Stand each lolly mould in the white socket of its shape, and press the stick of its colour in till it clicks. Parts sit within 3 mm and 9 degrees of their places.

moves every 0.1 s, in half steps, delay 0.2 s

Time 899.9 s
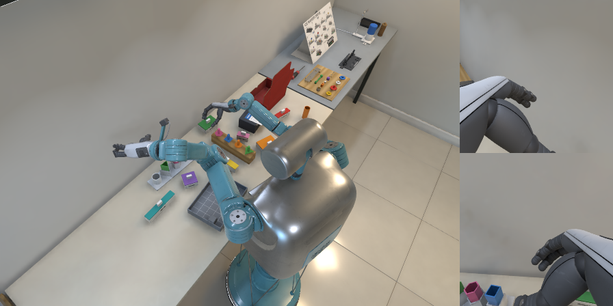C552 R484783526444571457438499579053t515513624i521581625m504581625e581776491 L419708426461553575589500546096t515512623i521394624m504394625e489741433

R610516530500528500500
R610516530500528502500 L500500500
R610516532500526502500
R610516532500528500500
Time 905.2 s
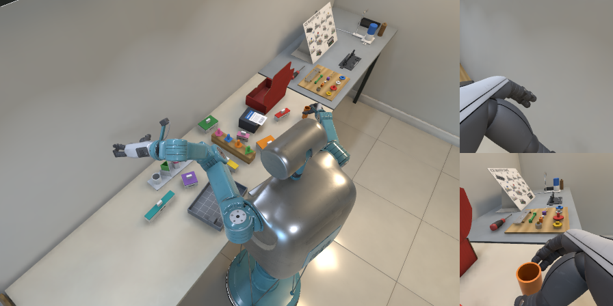C552 R630826591448567553571499571053t515513624i521581625m504581625e637792475 L419708427461553575589500546096t515512623i521394624m504394625e489741433

Rt500505500i500495500m500495500
hold
Rt500505500i500495500m500495500
Rt500504500i500496500m500495500
Rt500504500i500496500m500495500
Rt500504500i500496500m500496500
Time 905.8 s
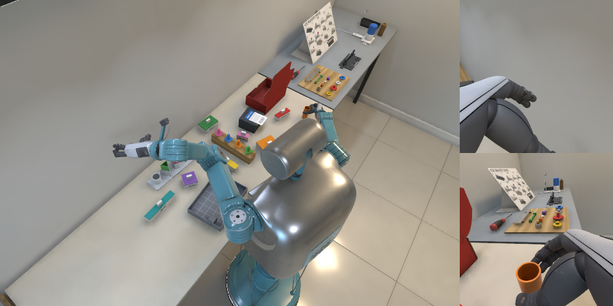C552 R630826591447567553571500571043t515518624i521575625m504576625e637792475 L419708426461553575589500546096t515512623i521394624m504394625e489741433

Rt500504500i500496500m500496500
Rt500504500i500496500m500496500
Rt500504500i500496500m500496500
Rt500499500i500501500m500495500
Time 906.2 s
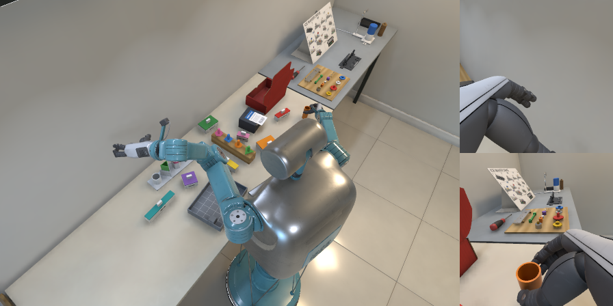C552 R630826591447567553571499571034t515522624i521571625m504571625e637792475 L419708426461553575589500546096t515512623i521394624m504394625e489741433

Rt500503499i500499500m501500500
Rt501509498i500496499m500500499
Rt501514497i500493499m500498499
hold
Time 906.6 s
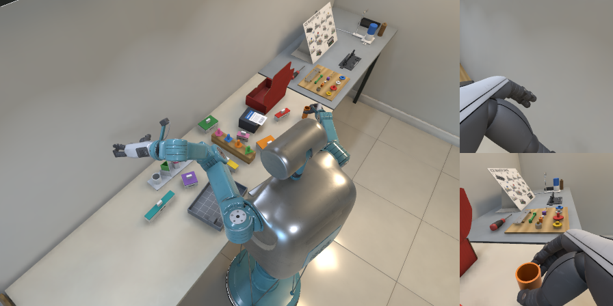C552 R630826591448567553571499571032t515522624i521570625m504568625e637792475 L419708426461553575589500546096t515512623i521394624m504394625e489741433

R500486500i500492498m500495499
R498460500
R485438494
R463428484
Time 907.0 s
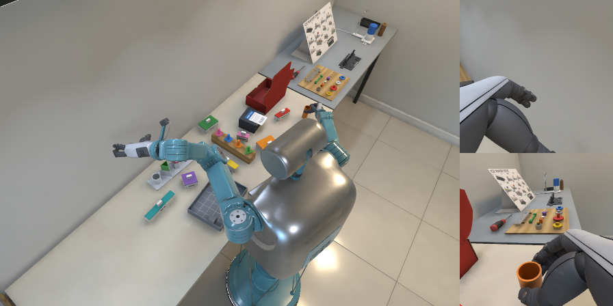C552 R630824591447567553571500571030t515524624i521569625m504569625e637792475 L419708427461553575589500546096t515512623i521394624m504394625e489741433

R440432475
R427440471e484516490
R419450469
R414456466
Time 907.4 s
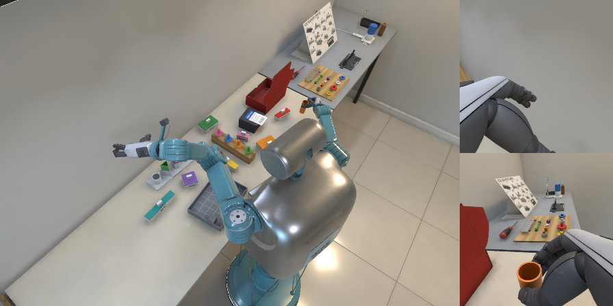C552 R619808586448567553571499570030t515524624i521569625m504568625e635794472 L419708426461553575589500546096t515512623i521394624m504394625e489741433

R412462465
R410466465
R410466465
R410466465e458508504
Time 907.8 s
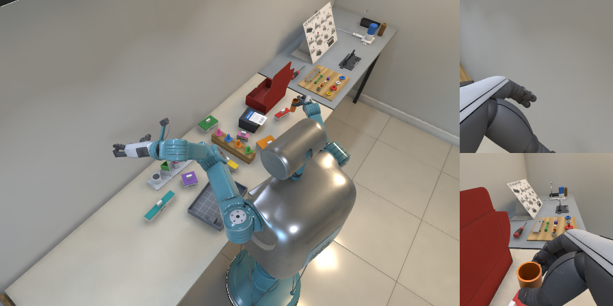C552 R603801580448567553571499570030t515524624i521569625m504568625e630797471 L419708426461553575589500546096t515512623i521394624m504394625e489741433

R410466465
R410466465
R416468466
R423472470
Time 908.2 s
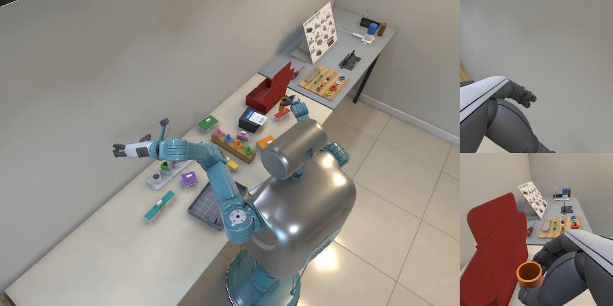C552 R584793572448567553571499570030t515524624i521569625m504568625e620800472 L419708427461553575589500546096t515512623i521394624m504394625e489741433

R445480480
R473490491
hold
hold
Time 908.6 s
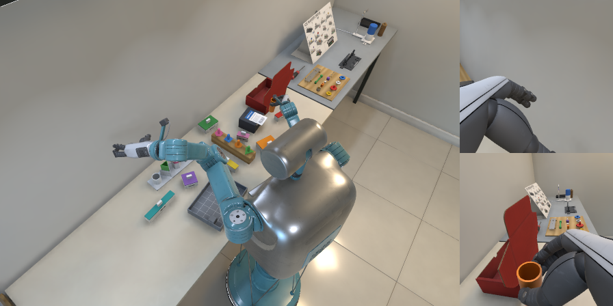C552 R570788567448567553571499570030t515524624i521569625m504568625e609800473 L419708426461553575589500546096t515512623i521394624m504394625e489741433

hold
B500501501
B499509509
B497523523
R495496495500500500500 B495537538
